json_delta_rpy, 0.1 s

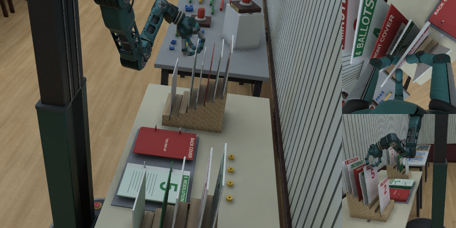R 339 390 1089, 45 1 -89, -89 -2 -45, 20, tips 0 -4 147, 22 13 136, -22 13 137. Base. Camera 445 -1264 1900, -10 82 -57, 99 16 6

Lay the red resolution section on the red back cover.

{"arm": {"position": {"x": 0.7, "y": -21.0, "z": 11.6}, "grip": 0.15}}
